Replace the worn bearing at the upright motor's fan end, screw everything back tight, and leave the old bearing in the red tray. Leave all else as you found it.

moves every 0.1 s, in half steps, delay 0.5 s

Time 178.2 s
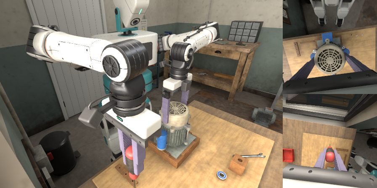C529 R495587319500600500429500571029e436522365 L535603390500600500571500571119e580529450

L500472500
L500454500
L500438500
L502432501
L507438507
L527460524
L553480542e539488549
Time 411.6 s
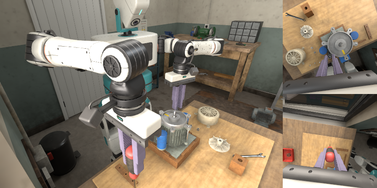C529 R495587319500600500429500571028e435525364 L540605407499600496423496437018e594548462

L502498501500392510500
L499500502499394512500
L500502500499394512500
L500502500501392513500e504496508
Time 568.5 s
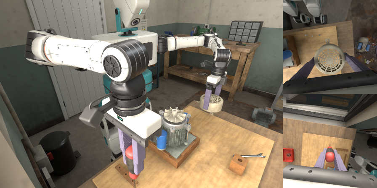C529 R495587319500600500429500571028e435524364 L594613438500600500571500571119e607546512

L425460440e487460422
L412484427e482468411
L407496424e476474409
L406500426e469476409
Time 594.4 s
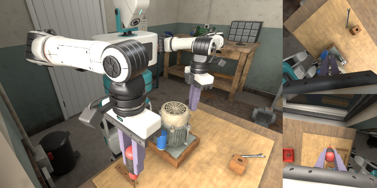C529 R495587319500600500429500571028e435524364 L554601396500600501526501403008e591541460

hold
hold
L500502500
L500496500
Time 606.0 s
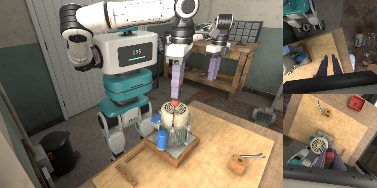C529 R530568374500600499474499403028e456512375 L590585442500600500581500558018e605538512

R500500500502398501500
R499500502500398500500e502512494
R497500500500396500500
R497500500500396500500
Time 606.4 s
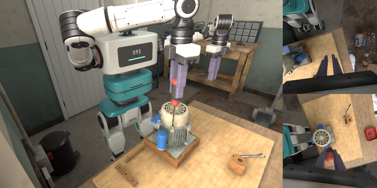C529 R530568374500600500551500414028e456515373 L590585442500600500581500558018e605538512

R498500499500398500500
R500500500500404500500e500502500
R500506500499440502500e498492503
R500510500499480502500
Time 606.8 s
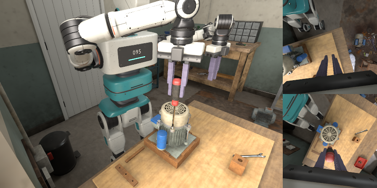C529 R530568374500600500597500476028e457519371 L590585442500600500581500558018e605538512

R500508500e497496500
R498506499500508500500e496494502
R500504500500544500500e498492503
R500504500500584500500
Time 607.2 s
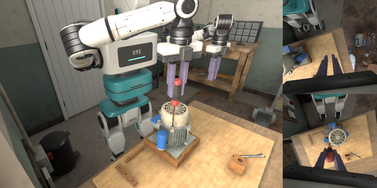C529 R530568374500600500589500546028e457520371 L590585442500600500581500558018e605538512

R502504501500602500500
R500504500500604500500
R501504498500604500500e497482510
R501504498502606501500
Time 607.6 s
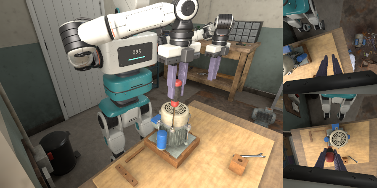C529 R530569374500600500590500544028e456519371 L590585442500600500581500558018e605538512

R501504498500606500500
R500504500500606500500
R500504500500606500500e498478513
R501504498500606500500
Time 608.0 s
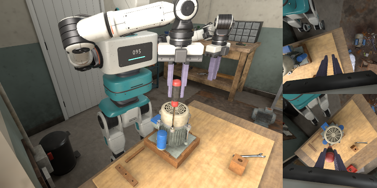C529 R530569374500600500596500471028e456516373 L590585442500600500581500558018e605538512

R501504498499604502500
R500504500499604502500
R500504500500606500500
R498504499500606500500
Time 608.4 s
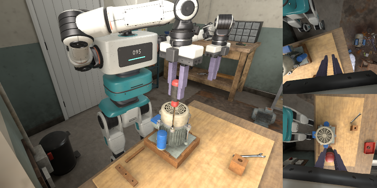C529 R530569374500600500546500411028e455512375 L590585442500600500581500558018e605538512

R498504499500606500500
R500504500500606500500
R500504500500604500500
R500504500500604500500
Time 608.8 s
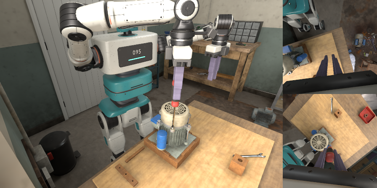C529 R530569374500600500469500405028e455508378 L590585442500600500581500558018e605538512

R500504500500606500500e504478522
R500504500500606500500
R500504500500606500500
R500504500500604500500
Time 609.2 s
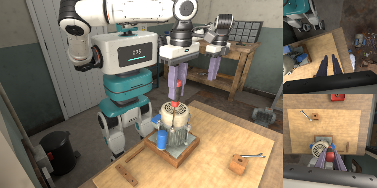C529 R530569374500600500410500455028e455504381 L590585442500600500581500558018e605538512

R500504500500604500500
R499504502500598500500
R500504500500562500500
R500504500
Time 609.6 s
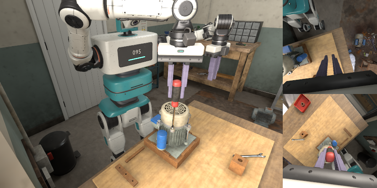C529 R530569374500600500406500533028e456500386 L590585442500600500581500558018e605538512

hold
hold
R500498500
R500492500500494500500
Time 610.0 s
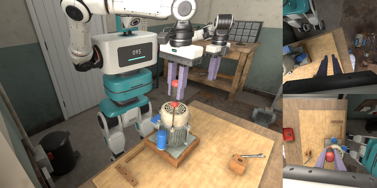C529 R529570374500600500451500587028e456496390 L590585442500600500581500558018e605538512

R500490500500456500500
R500494500500418500500
R501500498500400500500
R503500500500398500500
R502500501500398500500
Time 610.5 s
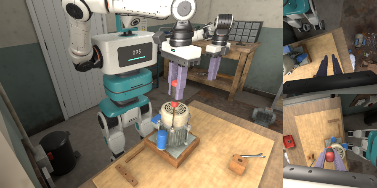C529 R529569374500600500454500589028e456496390 L590585442500600500581500558018e605538512

R502500501500396500500
R500500500500396500500
R501500498500398500500e500516486
R502500501500398500500
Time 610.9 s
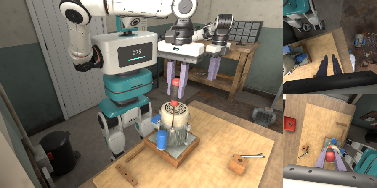C529 R530568373500600500411500545028e455501385 L590585442500600500581500558018e605538512

R500500503500396500500
R499500502500396500500
R500500500500398500500
R500500500502398501500e503516490
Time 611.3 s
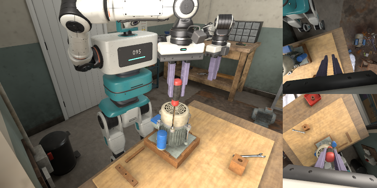C529 R530568373500600500405500468028e455505380 L590585442500600500581500558018e605538512

R502500501502396501500
R500500503500396500500
R499500502500398500500
R499500502500398500500
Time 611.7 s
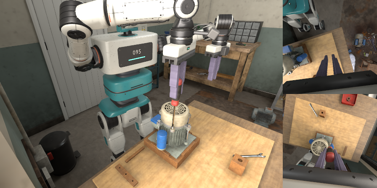C529 R530568374500600500456500410028e455510376 L590585442500600500581500558018e605538512

R500500500500396500500
R499500502500396500500e502512494
R499500502500396500500
R499498502500396500500
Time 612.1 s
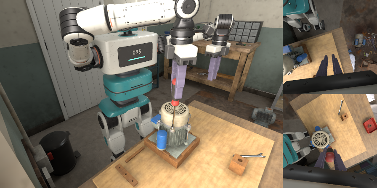C529 R530568374500600500533500406028e456514374 L590585442500600500581500558018e605538512

R498500499500398503500
R498500499499398502500
R500502500500404500500e501510496
R500506500500440500500
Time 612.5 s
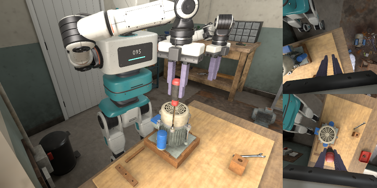C529 R530568374500600500590500457028e456517372 L590585442500600500581500558018e605538512

R500510500
R500508500
R500504500500506500500
R500504500500544500500
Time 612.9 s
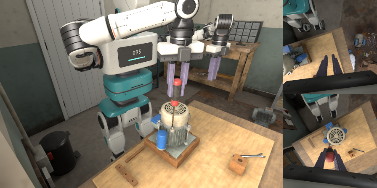C529 R530568374500600500594500534028e457521371 L590585442500600500581500558018e605538512

R500504500500584500500
R500504500500602500500
R500504500500606500500
R501504498502606501500e499482509
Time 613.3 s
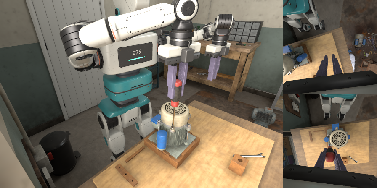C529 R530569374500600500587500549028e457521370 L590585442500600500581500558018e605538512

R501504498502606501500
R502504501499606502500
R502504501499604502500
R500504500500606500500e496480509
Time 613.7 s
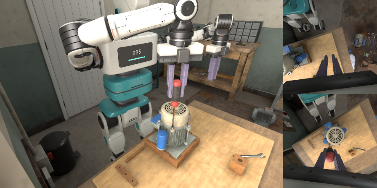C529 R530569374500600500600500490028e456519371 L590585442500600500581500558018e605538512

R498504499500606500500
R498504499500606500500
R500504500500604500500
R501504498502604501500e498480516
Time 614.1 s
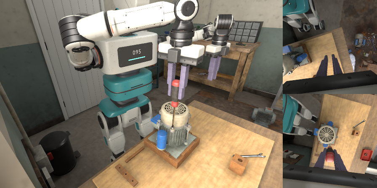C529 R530569374500600499563500422028e456515373 L590585442500600500581500558018e605538512

R501504498502606501500
R500504500500606500500
R499504502500604500500
R498504499500604500500
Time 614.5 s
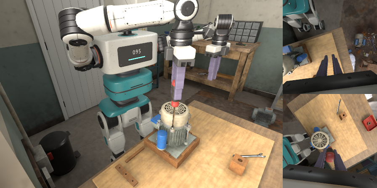C529 R530570374500600500488500401028e455511375 L590585442500600500581500558018e605538512

R500504500500606500500
R500504500500606500500e502476521
R500504500500604500500
R500504500500604500500
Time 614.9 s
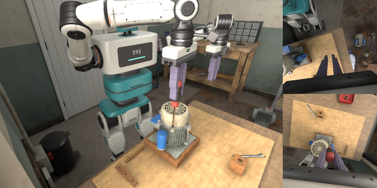C529 R530570374500600500421500439028e455507379 L590585442500600500581500558018e605538512

R500504500500606500500
R499504502500606500500
R499504502500598500500e505478528
R500504500500560500500
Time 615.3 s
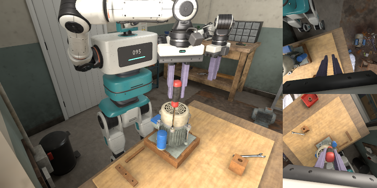C529 R530570373500600500401500514028e455502383 L590585442500600500581500558018e605538512

hold
R500504500500504500500
hold
hold
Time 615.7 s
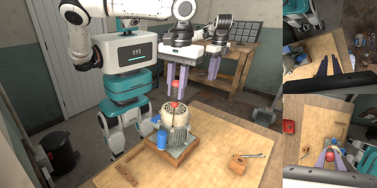C529 R529570374500600500440500580028e456497388 L590585442500600500581500558018e605538512

R501498498
R501492498502494501500
R501490498500456500500
R500496500500416500500
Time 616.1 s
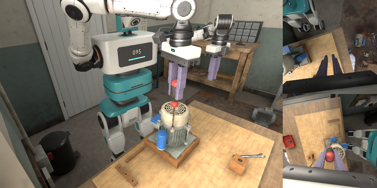C529 R529570374500600500455500589028e456497389 L590585442500600500581500558018e605538512

R500500500500400500500
R503500500500398500500
R501498498500398500500
R500500500500398500500e499516484
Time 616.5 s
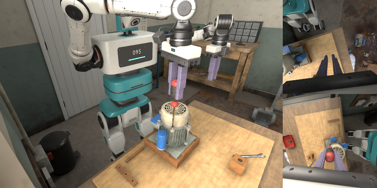C529 R530569374500600500449500586028e456498388 L590585442500600500581500558018e605538512

R502500501500396500500
R502500501500396500500
R502500501500398500500
R500500500500398500500
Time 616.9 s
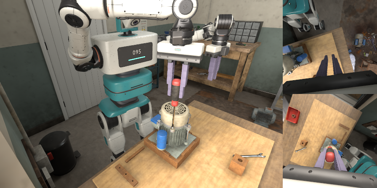C529 R530569374500600500404500527028e455503382 L590585442500600500581500558018e605538512

R500500500500396500500
R500500500500396500500e504516488
R502500501500398500500
R500500503502398501500
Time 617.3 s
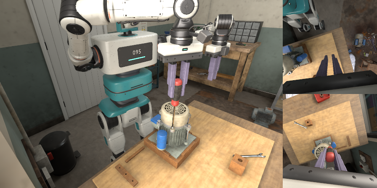C529 R530568374500600500413500450028e455507379 L590585442500600500581500558018e605538512

R499500502502396501500
R499500502500396500500e501514491
R499500502500396500500
R499498502500396500500
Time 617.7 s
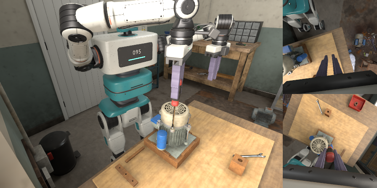C529 R530568374500600500474500403028e456511376 L590585442500600500581500558018e605538512

R500500500500398500500
R500500500500398500500
R499500502502396501500e503512495
R499500502500396500500
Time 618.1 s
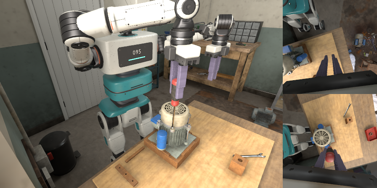C529 R530569374500600500551500414028e456515373 L590585442500600500581500558018e605538512

R498500499499396502500
R498500499499404502500
R500506500500442500500
R499512502500480500500
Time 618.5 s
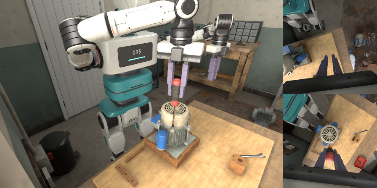C529 R530568374500600500597500476028e457519371 L590585442500600500581500558018e605538512

R500508500
R500504500500508500500
R500504500502544501500
R500504500502584501500e498486506
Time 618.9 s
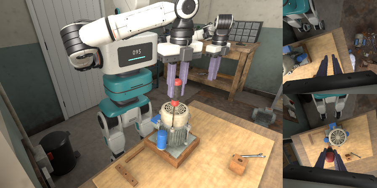C529 R530569374500600500589500546028e457522370 L590585442500600500581500558018e605538512

R502504501500602500500
R502504501500606500500
R500504500500606500500
R501504498502606501500e499482509
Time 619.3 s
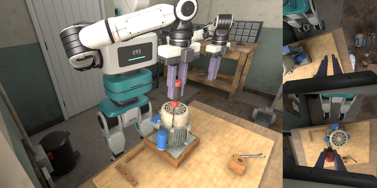C529 R530570374500600500590500544028e457522370 L590585442500600500581500558018e605538512

R501504498502604501500
R500504500500604500500
R500504500499606502500
R500504500500606500500
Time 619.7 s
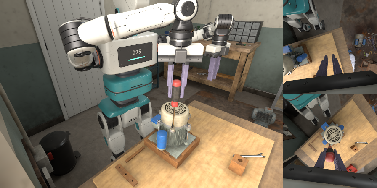C529 R530570374500600500596500470028e456518371 L590585442500600500581500558018e605538512

R500504500500604500500e496480512
R500504500500604500500
R501504498502606501500
R501504498502606501500
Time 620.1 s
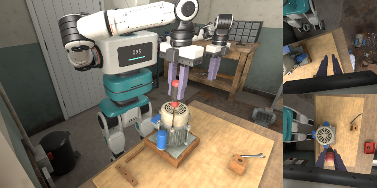C529 R530570374500600500546500411028e456515373 L590585442500600500581500558018e605538512

R500504500500604500500e498478516
R499504502500604500500
R498504499500604500500
R500504500500604500500
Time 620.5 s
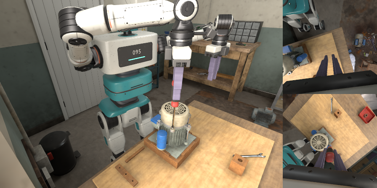C529 R530570374500600500469500405028e455511376 L590585442500600500581500558018e605538512

R500504500500604500500e501478520
R500504500500604500500
R500504500500606500500
R500504500500606500500
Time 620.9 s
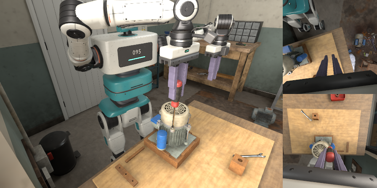C529 R530570374500600500410500456028e455506379 L590585442500600500581500558018e605538512

R499504502500604500500e503476527
R499504502500596500500
R500504500500560500500
hold
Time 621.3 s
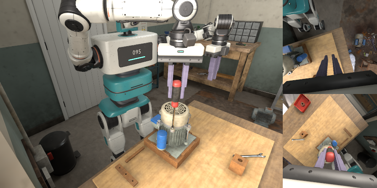C529 R530570374500600500406500533028e455502383 L590585442500600500581500558018e605538512

R500504500500504500500
hold
hold
R501498498502500501500
